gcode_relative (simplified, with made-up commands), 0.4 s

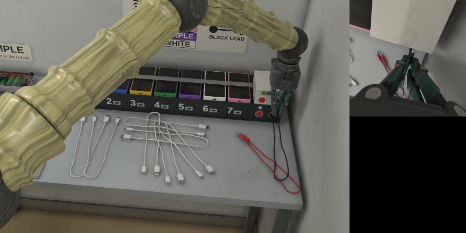R 912 -586 108, -3 -1 -100, 28 -96 0, 9. Base. Camera -232 -666 974, 72 27 -64, 37 -93 3

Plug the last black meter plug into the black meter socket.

G91 G1 X10.4 Y3.4 Z-0.3 A0.0 B0.0 C0.0 S0.0
